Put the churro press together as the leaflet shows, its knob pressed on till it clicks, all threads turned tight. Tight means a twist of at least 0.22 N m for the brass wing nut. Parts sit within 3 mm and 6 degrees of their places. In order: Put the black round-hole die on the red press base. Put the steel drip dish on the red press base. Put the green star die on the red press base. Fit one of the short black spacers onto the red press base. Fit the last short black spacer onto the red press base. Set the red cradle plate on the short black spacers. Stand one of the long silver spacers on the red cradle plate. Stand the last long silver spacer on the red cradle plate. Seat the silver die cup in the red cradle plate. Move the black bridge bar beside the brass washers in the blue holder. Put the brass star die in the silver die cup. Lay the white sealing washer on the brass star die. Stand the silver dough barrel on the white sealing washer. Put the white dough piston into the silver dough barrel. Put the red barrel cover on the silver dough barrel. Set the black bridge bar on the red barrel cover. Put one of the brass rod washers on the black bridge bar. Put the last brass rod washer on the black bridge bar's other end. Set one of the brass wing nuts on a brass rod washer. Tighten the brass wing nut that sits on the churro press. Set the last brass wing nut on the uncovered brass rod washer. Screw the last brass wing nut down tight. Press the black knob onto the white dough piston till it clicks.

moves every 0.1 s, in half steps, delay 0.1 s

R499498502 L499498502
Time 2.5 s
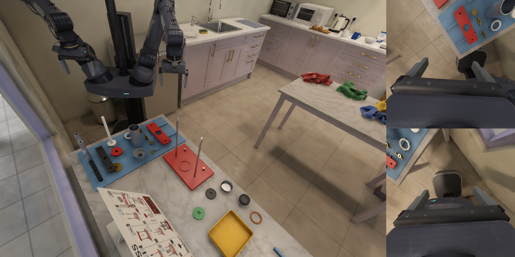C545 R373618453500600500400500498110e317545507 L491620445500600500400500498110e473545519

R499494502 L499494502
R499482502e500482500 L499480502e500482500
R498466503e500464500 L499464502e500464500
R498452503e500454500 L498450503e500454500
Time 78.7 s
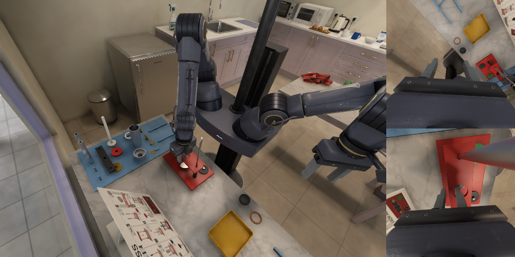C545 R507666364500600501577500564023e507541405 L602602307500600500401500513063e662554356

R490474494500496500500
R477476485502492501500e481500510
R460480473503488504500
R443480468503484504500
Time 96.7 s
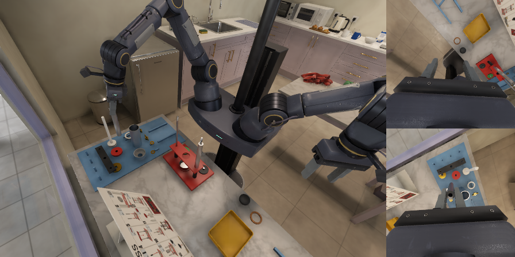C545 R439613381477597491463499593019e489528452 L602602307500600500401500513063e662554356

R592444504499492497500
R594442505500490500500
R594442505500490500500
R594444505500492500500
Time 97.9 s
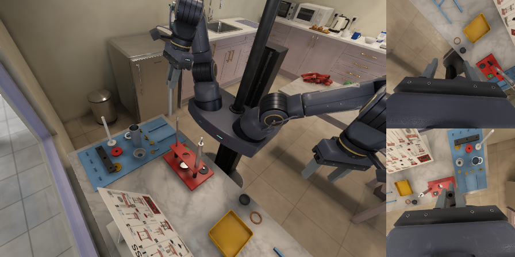C545 R494581383479597487447499585019e506521468 L602602307500600500401500513063e662554356

hold
R499498502
hold
R501498503
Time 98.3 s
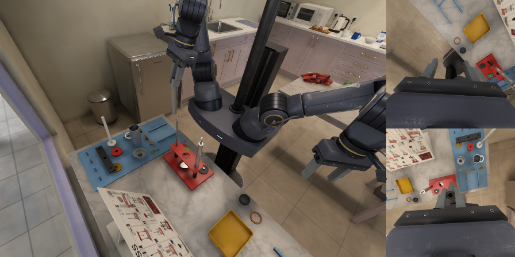C545 R495580382480597487447500585019e506521468 L602602307500600500401500513063e662554356

R507500504
R517504503
R520510502
R517514503
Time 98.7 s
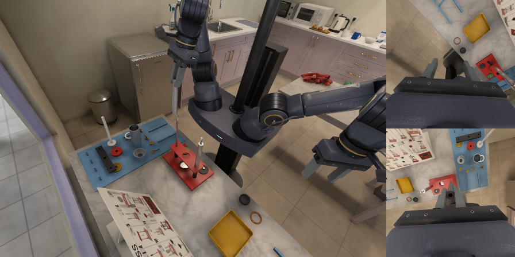C545 R497581382480597487447500585019e506521468 L602602307500600500401500513063e662554356

R510514503
R503510502
R501508503
R500506504
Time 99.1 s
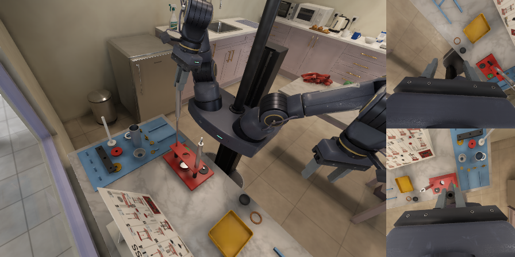C545 R499584382480597487447500585019e506521468 L602602307500600500401500513063e662554356

R498504503
R499500502
hold
hold
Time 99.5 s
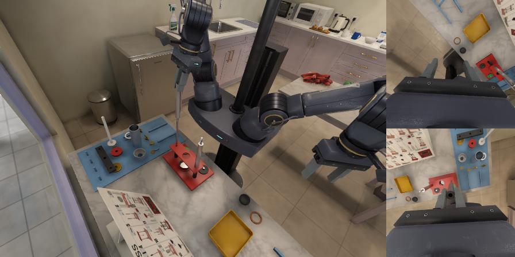C545 R499585382480597487447500585019e506521468 L602602307500600500401500513063e662554356

R501510503
R501524503
R498546503
R498564503
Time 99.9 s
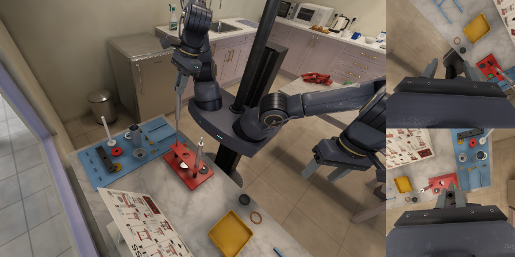C545 R499590382480597487447500585019e506521467 L602602307500600500401500513063e662554356

R500578504
R501596503
R499588502500500500500
R501582503
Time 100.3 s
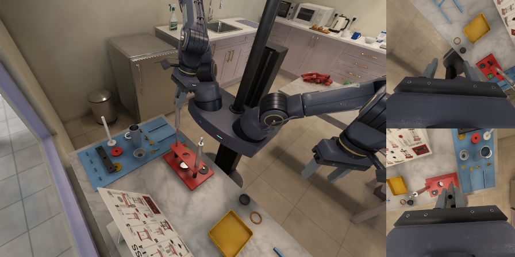C545 R499608382480597487447500585018e504521462 L602602307500600500401500513063e662554356

R501580503e480506461
R499580502
R499574502
R499562502
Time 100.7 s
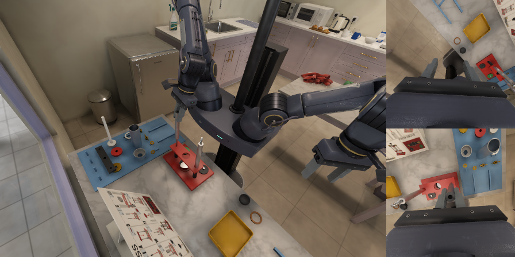C545 R499625382479597487447500585018e500523453 L602602307500600500401500513063e662554356

R499544502
R499526502500500500514
R499510502
hold
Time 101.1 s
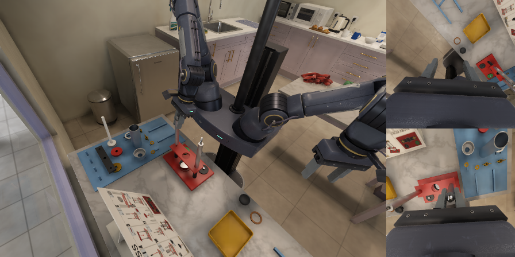C545 R499632382479597487447500585027e499524448 L602602307500600500401500513063e662554356

hold
hold
hold
R501488503500498500500
R501472503501496498500
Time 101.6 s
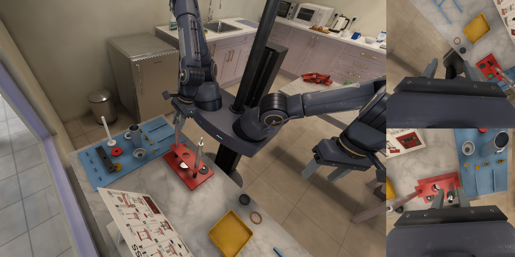C545 R499631382479597487446500584032e499523448 L602602307500600500401500513063e662554356

R498450503501494498500
R495432502502490497540
R488438498502486497540
R476458493503482495540
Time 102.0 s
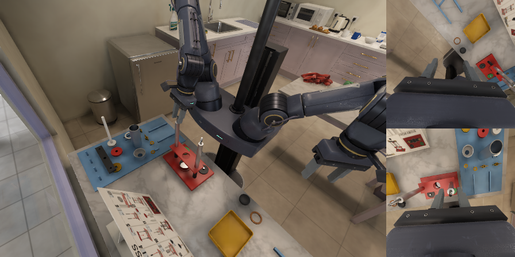C545 R498619382482598487440500580032e501522457 L602602307500600500401500513063e662554356

R462494490506480494540
R449528485506480494540
R443556484505480496535
R439572482505478496500
